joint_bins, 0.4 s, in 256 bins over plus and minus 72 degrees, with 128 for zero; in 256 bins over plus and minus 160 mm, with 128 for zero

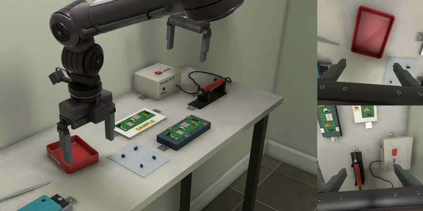R joints 94 23 -117 90 -64 -1 -94, 501 -102 963, 7 -2 -100, 95 -31 7, 110. L joints 65 32 -82 44 -70 -10 80, 581 313 863, 0 0 -100, -31 -95 0, 110. Torso joints 858. Base. Camera 153 960 1358, 33 -82 -46, -92 -38 1

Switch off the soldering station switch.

done
